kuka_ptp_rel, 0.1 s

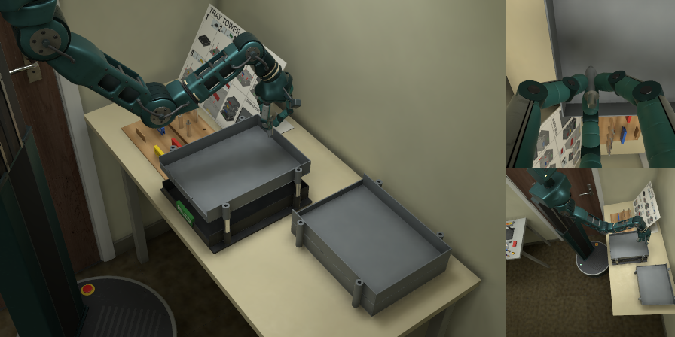R joints -29 33 86 -11 -84 -164, 542 238 236, -5 -1 -100, -98 -20 5, 9, tips 0 -12 152, 12 7 152, -12 7 152. Torso joints 783. Base. Camera 634 -1141 1363, -7 73 -68, 99 10 0

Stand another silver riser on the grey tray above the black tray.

PTP_REL {A1 2.26, A2 0.82, A3 -2.17, A4 0.00, A5 1.93, A6 0.05}
GRIP(0.0)
